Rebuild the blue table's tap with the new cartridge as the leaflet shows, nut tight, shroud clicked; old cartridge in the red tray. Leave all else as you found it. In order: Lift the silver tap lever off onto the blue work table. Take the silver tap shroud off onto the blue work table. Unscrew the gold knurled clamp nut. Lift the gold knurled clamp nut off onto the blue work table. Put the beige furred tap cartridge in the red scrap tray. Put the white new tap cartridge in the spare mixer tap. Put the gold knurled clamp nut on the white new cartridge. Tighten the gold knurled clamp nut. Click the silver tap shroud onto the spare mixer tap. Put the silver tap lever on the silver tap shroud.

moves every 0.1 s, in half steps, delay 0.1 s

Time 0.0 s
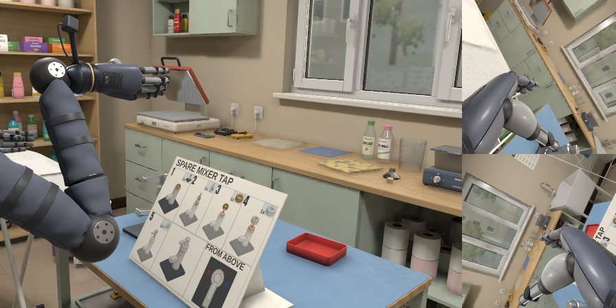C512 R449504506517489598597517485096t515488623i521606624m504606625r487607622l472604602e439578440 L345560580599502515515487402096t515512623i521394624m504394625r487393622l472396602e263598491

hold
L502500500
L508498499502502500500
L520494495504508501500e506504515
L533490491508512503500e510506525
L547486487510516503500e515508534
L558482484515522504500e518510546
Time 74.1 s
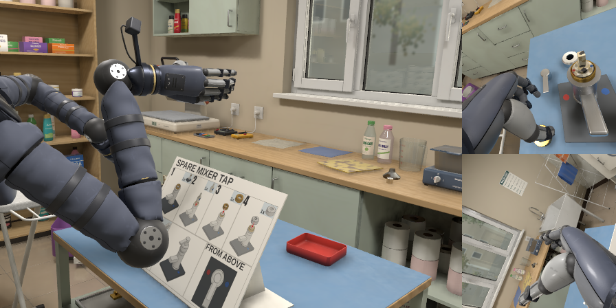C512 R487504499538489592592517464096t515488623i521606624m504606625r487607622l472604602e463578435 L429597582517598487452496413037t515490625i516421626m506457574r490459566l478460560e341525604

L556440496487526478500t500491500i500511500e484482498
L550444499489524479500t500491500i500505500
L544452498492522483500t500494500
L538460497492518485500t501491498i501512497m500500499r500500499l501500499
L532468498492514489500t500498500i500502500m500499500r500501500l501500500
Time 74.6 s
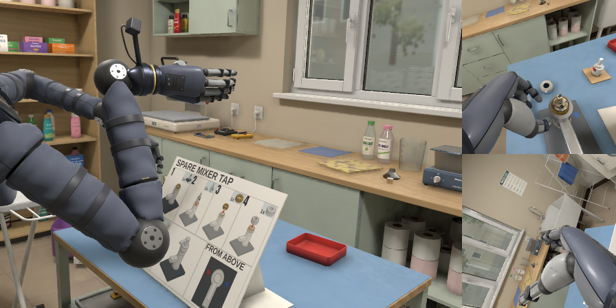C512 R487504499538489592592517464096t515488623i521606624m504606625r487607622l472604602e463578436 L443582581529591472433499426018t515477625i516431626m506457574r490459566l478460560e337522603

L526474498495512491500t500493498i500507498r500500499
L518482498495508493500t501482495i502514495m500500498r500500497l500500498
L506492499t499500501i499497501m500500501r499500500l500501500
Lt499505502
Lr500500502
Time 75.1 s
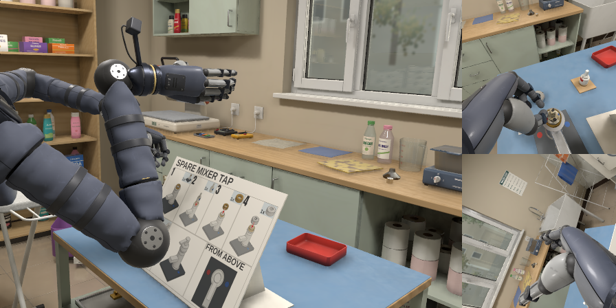C512 R487504499538489592592517464096t515488623i521606624m504606625r487607622l472604602e463578436 L448577581532588466427500431002t516466623i516441624m506457573r490460565l479461559e338521603

L500500500l500500501
L504508497
L509522491
L512532488
L512536486
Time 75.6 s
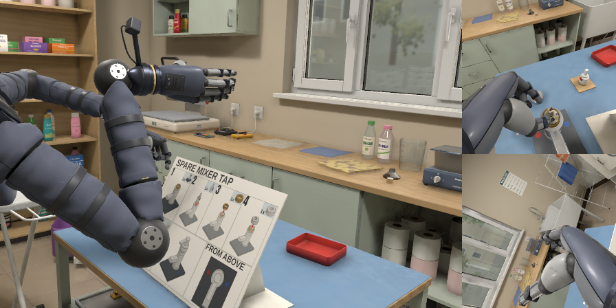C512 R487504499538489592592517464096t515488623i521606624m504606625r487607622l472604602e463578436 L449580579532588466427500431014t515474625i515434626m506456575r490460566l479461560e339522603

L510532486
L509528489
L507518493
hold
L500502500
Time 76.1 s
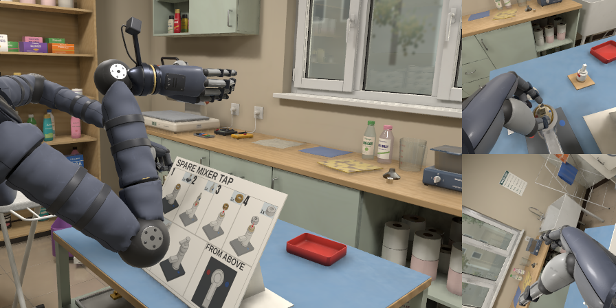C512 R487504499538489592592517464096t515488623i521606624m504606625r487607622l472604602e463578436 L452587577532588466427500431014t515474625i515434626m506456575r490460566l479461560e344525604

hold
hold
Lt500493500i500506500
hold
Li500507500
Lt500494500i501507500
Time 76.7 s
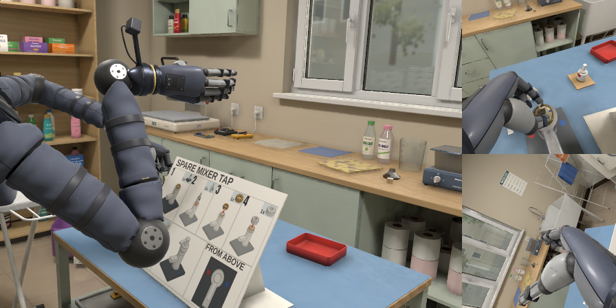C512 R487504499538489592592517464096t515488623i521606624m504606625r487607622l472604602e463578436 L452588577532588466427500431008t515470625i515437626m506456575r490460566l479461560e344525604

Lt500495500i501507500
Lt500495500i501507500
Lt500498499i500504499
Lt501494498i501508497m500500498r500500499l500500499
L500500498t501492497i502509496m500500497r500500497l501500497
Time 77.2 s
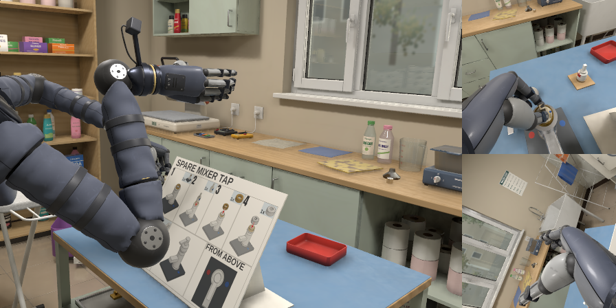C512 R487504499538489592592517464096t515488623i521606624m504606625r487607622l472604602e463578436 L452587577532588466427500431000t515465625i516443627m506456575r490460566l479461560e344525604

Lt501490497m500500497e502492500
L500490498i501506497m500500497r500500497
L500468500t501492498m500500497r500500497l501500497
L500450500i501508497m500500497
L500440500m500500497r500500497
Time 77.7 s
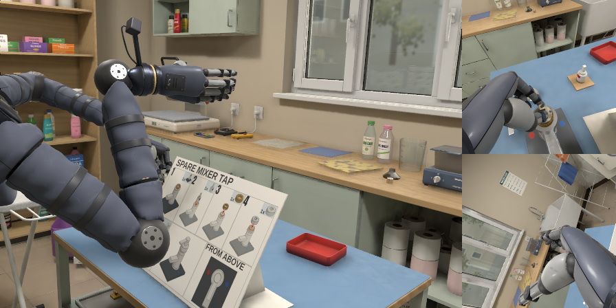C512 R487504499538489592592517464096t515488623i521606624m504606625r487607622l472604602e463578436 L452585577532588466427500431000t515464624i516444626m506456570r490460562l479461556e344523604

L501434504m500500497r500500497l500499498
L501432508
L502426518m500500497r499499498e488472498
L506420529e491466495
L507414539m500499498l500499499
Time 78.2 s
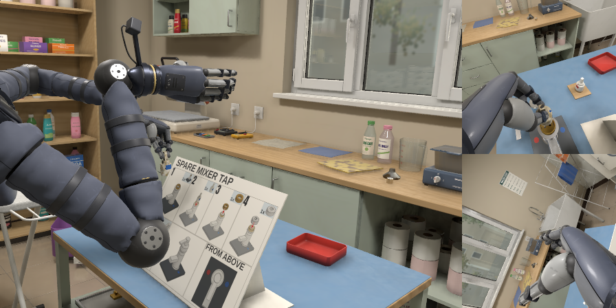C512 R487504499538489592592517464096t515488623i521606624m504606625r487607622l472604602e463578436 L452567579532588466427500431000t515465625i516444626m507456566r491460559l479460553e341517603

L509412547
L509414551r500499499l500499499
L509422551
L509432547
L508442543
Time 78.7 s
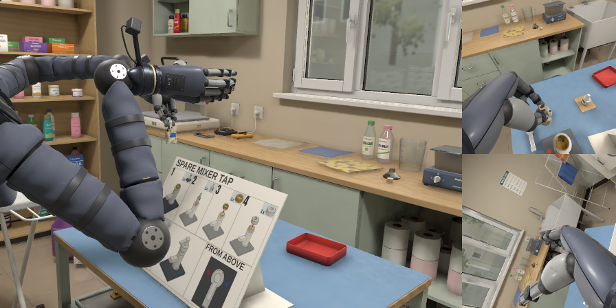C512 R487504499538489592592517464096t515488623i521606624m504606625r487607622l472604602e463578436 L454544591532588466427500431000t515465625i516444626m507455564r490459558l478459552e340511602

L507450539502500500500e510480497
L507460535
L503472524
L501488510
hold
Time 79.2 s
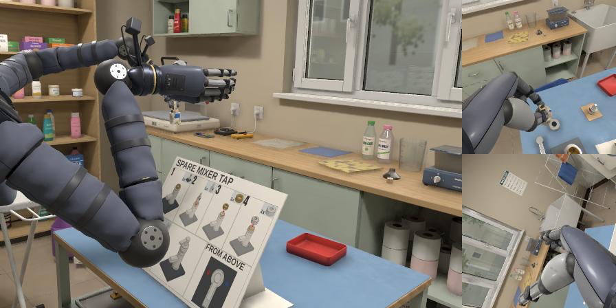C512 R487504499538489592592517464096t515488623i521606624m504606625r487607622l472604602e463578436 L456532601532588466427500432000t515465625i516444626m507455564r490458557l478459552e343507601

hold
hold
B500500495
B500500485
B500500473
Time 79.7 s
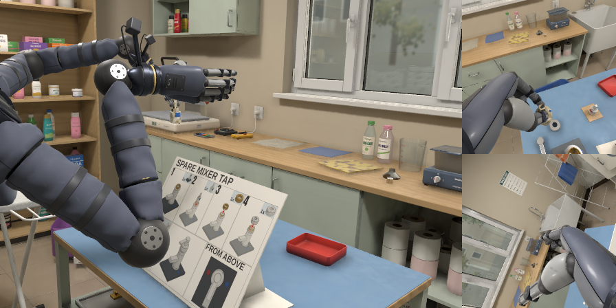C512 R487504498539489592591517463096t515488623i521606624m504606625r487607622l472604602e463578435 L456532601532588466427500432000t515465625i516444626m507455564r490458557l478459552e343507601

L503500495 B500500462
R503500495 B500500453
R501500496 B500500444
R499500496 L502498498 B500500437
B499500431
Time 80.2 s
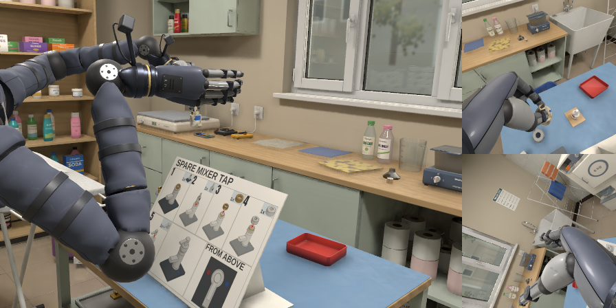C512 R491504479552489585585517450096t515488623i521606624m504606625r487607622l472604602e458578420 L476532585527588462418500443000t515465625i516444626m507455564r490458557l478459552e364507602

B499500426
B499500422
R499500496 B500500420
L500500498 B499500420
B499500422
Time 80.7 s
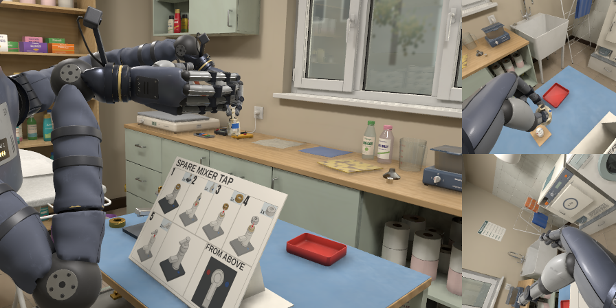C512 R490504440573489567568517428096t515488623i521606624m504606625r487607622l472604602e442578393 L505532547515588456405500468000t515465625i516444626m507455564r490458557l478459552e403507594

B499500424
B499500428
B499500434
Lt502492498i501507498r500499500 B499500442
B500500450
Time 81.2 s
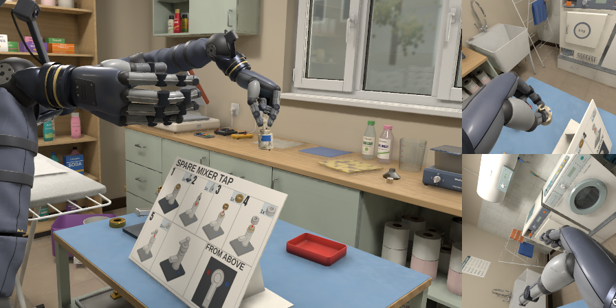C512 R479504405589489545546517413096t515488623i521606624m504606625r487607622l472604602e419578373 L522532503502589454400500495000t515465625i516444626m507455564r490458557l478459552e436507577

R501498504 L499498504 B500500459
B499500469
R501500504 B499500480
L499498504 B499499490
L499500506
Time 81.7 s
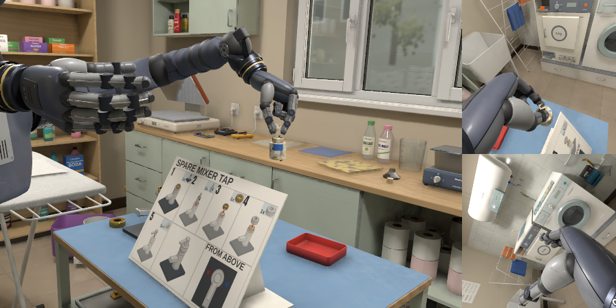C512 R469504388594489532533517407096t515488623i521606624m504606625r487607622l472604602e406578365 L526532479496589454400500510000t515464625i516443626m507455564r490458557l479459552e451507565

L501500504
hold
R500500500
hold
hold
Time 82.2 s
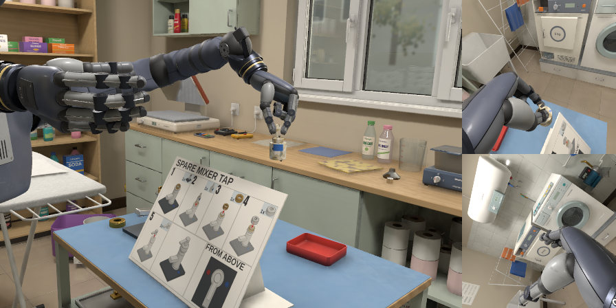C512 R469504388594489531533517407096t515488623i521606624m504606625r487607622l472604602e405578365 L526532479496588454400500510000t515464625i516443626m507455564r490458557l479459552e452507565

hold
L512500527500494500500 B500500500
L526502553500490500500
L535506576500486500500
L540512587500482502500
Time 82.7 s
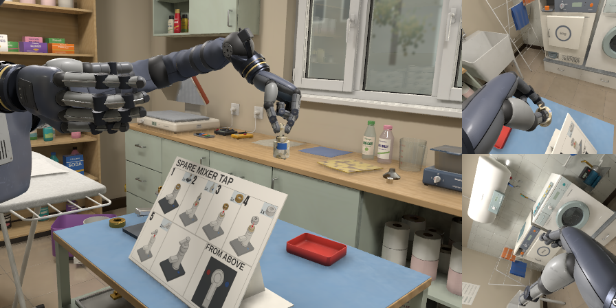C512 R469504388594489531533517407096t515488623i521606624m504606625r487607622l472604602e405578365 L529532487498588453400500505000t516464625i516443626m507455564r490458557l479459552e450508566

L543520595500480502500
L545528595500478500500e483512521
L545536593500478500500e486510516
L543542589500480500500
L538554586500480502500
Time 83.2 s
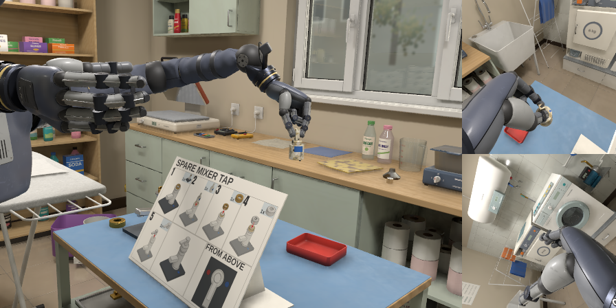C512 R469504388594489531533517407096t515488623i521606624m504606625r487607622l472604602e405578365 L541540512506588454401499486000t516464625i516443626m507455564r490458557l479459552e446512571

L537562580500480502500
L534572574500478500500
L532580568502478500500
L526586559502480500500
L525590551500480500500e504518497
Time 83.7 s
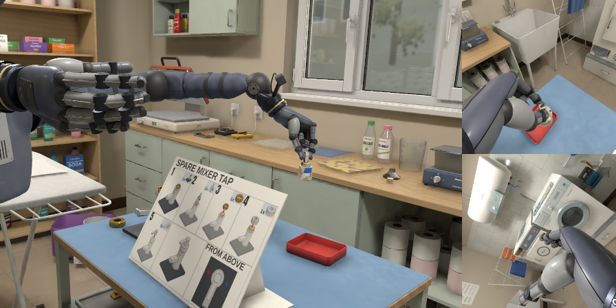C512 R469504388594489531533517407096t515488623i521606624m504606625r487607622l472604602e405578365 L551559532513589456405498468000t516464625i516443626m507455564r490458557l479459552e445518573

L520596542500478500500e511514492
L517600534500478500500
L511596525500480500500
L506588517500484502500
L504576512500486500500
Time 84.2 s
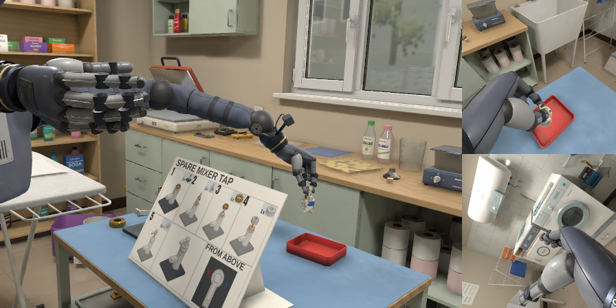C512 R469504388594489531533517407096t515488623i521606624m504606625r487607622l472604602e405578365 L556585542520589458413497451000t516464625i516443626m507455564r490458557l479459552e448523571

L503566508500486500500
L500554502500488500500
L500542500502492500500
L500522500502496500500e509498491
L500506500e503494495
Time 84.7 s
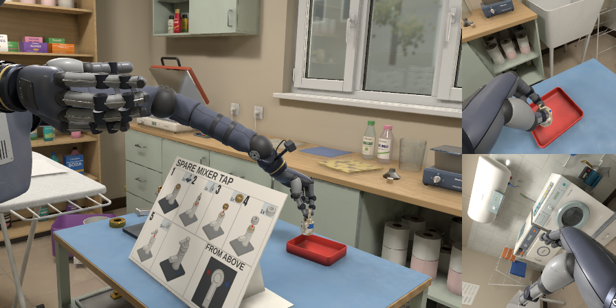C512 R469504388594489531533517407096t515488623i521606624m504606625r487607622l472604602e405578365 L557600543524589461418497443000t516464625i516443626m507455564r490458557l479459552e451529568

Lt500493497i501509497
hold
hold
hold
L500518500
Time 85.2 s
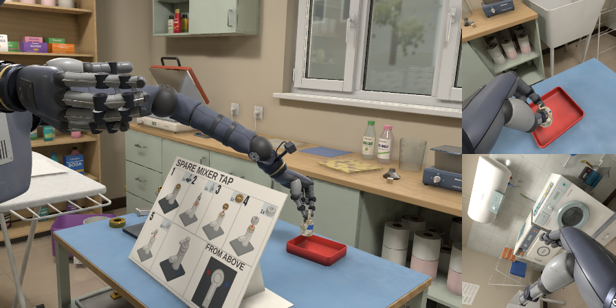C512 R469504388594489531533517407096t515488623i521606624m504606625r487607622l472604602e405578365 L557600543524589461418497442000t515464624i516444626m507455564r490458557l479459552e452528567

L500536500
L500542500
L502540500
L500534498
L500524500
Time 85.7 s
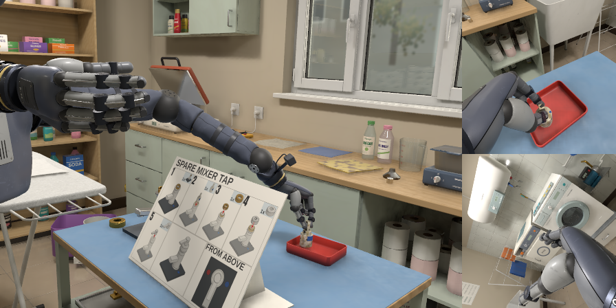C512 R469504388594489531533517407096t515488623i521606624m504606625r487607622l472604602e405578365 L557610543524589461418497442000t515464624i516444626m507455564r490458557l479459552e454532565

L498514500
hold
L500500500
hold
Lt501495499i501506498
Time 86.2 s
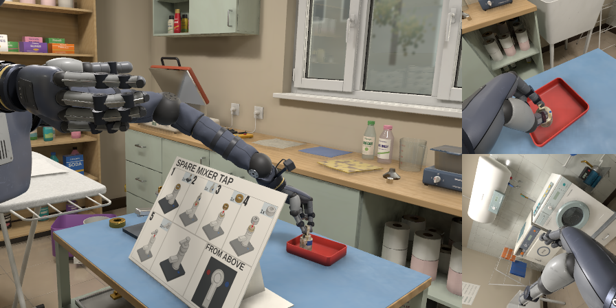C512 R469504388594489531533517407096t515488623i521606624m504606625r487607622l472604602e405578365 L557612543524589461418497442000t515464624i516444626m507455564r490458557l479459552e455533564

Lt500498500i500502500
Lt500501500i500499500
Lt500502500i500498500
Lt500503499i500497499
Lt500504500i499495500
Lt500509500i499490500m500500502r500502503l500501503
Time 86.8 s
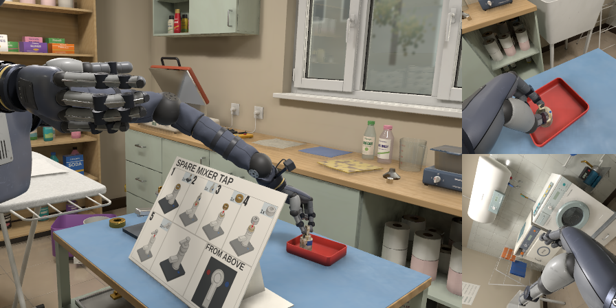C512 R469504388594489531533517407096t515488623i521606624m504606625r487607622l472604602e405578365 L557612543524589461418497442003t515467624i516442626m507455564r490458557l479459552e455533564

Lm500503505r500503504
Lt501505500m500501504r500502507
Lt501501500l500500502
Lm500500502
Lm500500502r500500502l500500502
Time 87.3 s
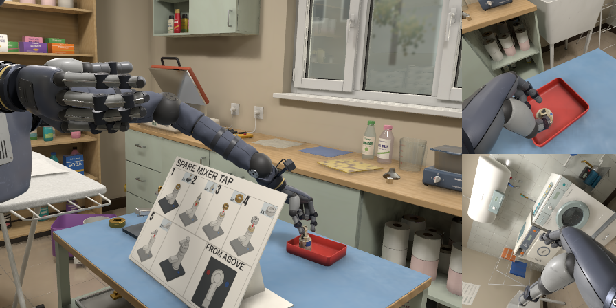C512 R469504388594489531533517407096t515488623i521606624m504606625r487607622l472604602e405578365 L557612543524589461418497442016t515475624i515432626m507456569r490460564l478460555e455533564

Lr500500501
Lm500500502l500500502
L498494500m500500502
L497478505m500500502
L493460509m500500502
L486456512m499500502l501501501
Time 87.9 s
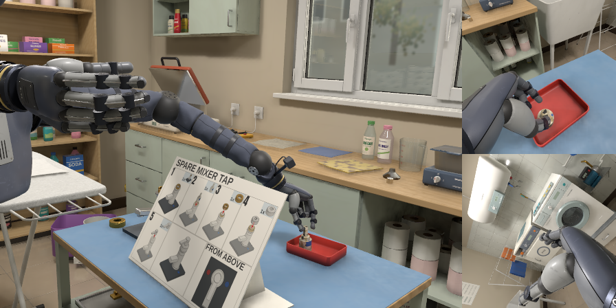C512 R469504388594489531533517407096t515488623i521606624m504606625r487607622l472604602e405578365 L557609544524589461418497442015t515475624i515432626m507457572r490460566l478460558e454533565

L476460517498498498500t500499500
L459468524
L444476532497498496500
L427480540497496496500
L415480544495496497500
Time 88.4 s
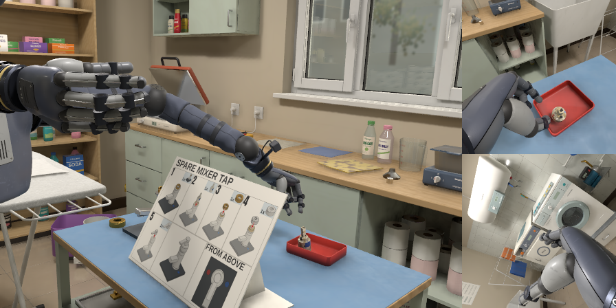C512 R469504388594489531533517407096t515488623i521606624m504606625r487607622l472604602e405578365 L546600551527588461420498441014t515474624i515432626m506457574r490460566l479461559e443529575

L410480547495496497500
L410484547495496497500
L411488545495496497500
L413492542495496497500e403504532
L420496537497498496500e406508523
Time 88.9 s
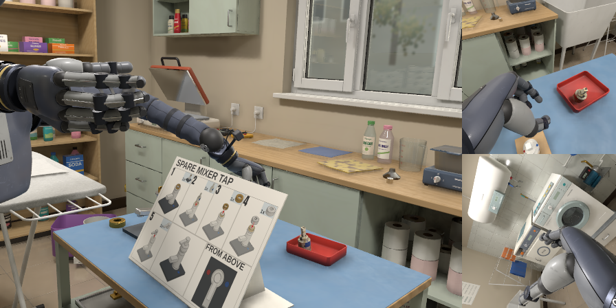C512 R469504388594489531533517407096t515488623i521606624m504606625r487607622l472604602e405578365 L522596563532585459422499437014t515474624i515432626m506457574r490460566l479461559e418528590

L428500532497498496500
L439506525495498497500
L448514519498498498500
L469520508498498498500
L486524500
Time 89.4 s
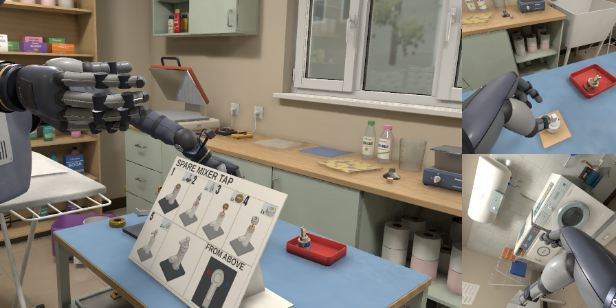C512 R469504388594489531533517407096t515488623i521606624m504606625r487607622l472604602e406579365 L506597570536583458424500435014t515474624i515432626m506457574r490460566l479461559e398529594

L495516497
hold
hold
hold
hold
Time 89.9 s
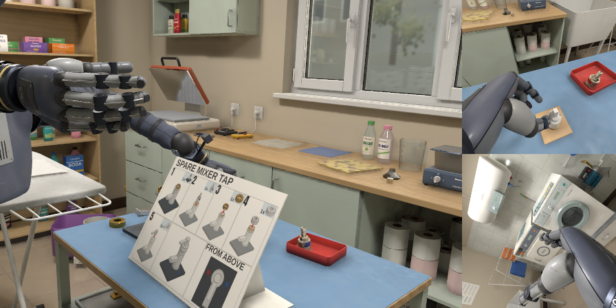C512 R469504388594489531533517407096t515488623i521606624m504606625r487607622l472604602e406578365 L505600570536583457424500435014t515474624i515432626m506457574r490460566l479461559e397530594

L509512491
L516524482
L517532479
L516534482
L514530484
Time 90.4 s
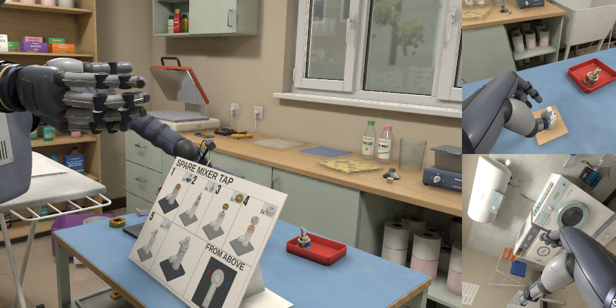C512 R469504388594489531533517407096t515488623i521606624m504606625r487607622l472604602e406578365 L508605566536583458424500435014t515474624i515432626m506457574r490460566l479461559e401531593

L510522486
L505512493
L502504498
hold
hold
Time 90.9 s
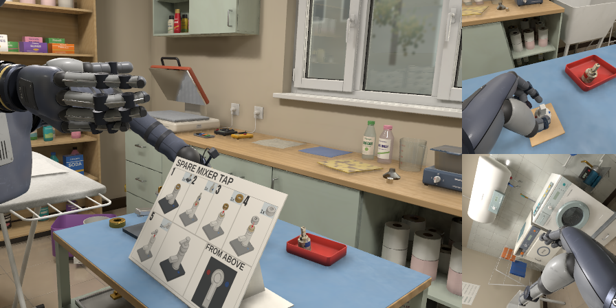C512 R469504388594489531533517407096t515488623i521606624m504606625r487607622l472604602e406578365 L510609564536583458424500435014t515474624i515432626m506457574r490460566l479461559e407531592

Lt500497500i500506499
Lt499496500
Li500506500
Lt499497500i500504500
Lt500497500i500504500
Lt501497500i501506500
